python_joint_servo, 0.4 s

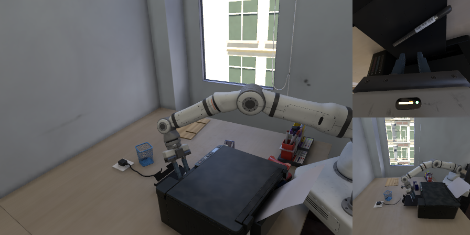R joints -56 69 48 20 87 37, 356 585 88, -49 -12 -86, 25 -97 -1, 29. Torso joints 485. Base. Camera -523 786 785, 88 -19 -43, -26 -96 -9
arm.servo_j([-0.984, 1.204, 0.836, 0.353, 1.516, 0.639])
arm.gripper.move(0.029)
torso.move(0.485)
base.move(0.000, 0.000, 0.000)

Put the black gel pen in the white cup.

arm.servo_j([-0.839, 0.986, 1.217, 0.561, 1.155, 1.011])
